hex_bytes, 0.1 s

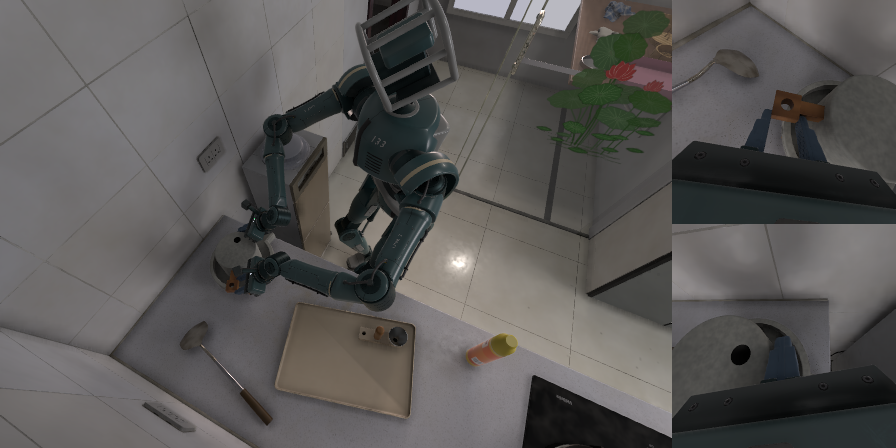R -342 964 568, -75 65 13, 17 -1 99, 0. L -317 967 364, -71 71 -4, -4 1 100, 35. Base. Camera 1101, 0 85 52, 100 0 0

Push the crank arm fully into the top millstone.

800800800800800800FFF8008047FF800800800C67800800800
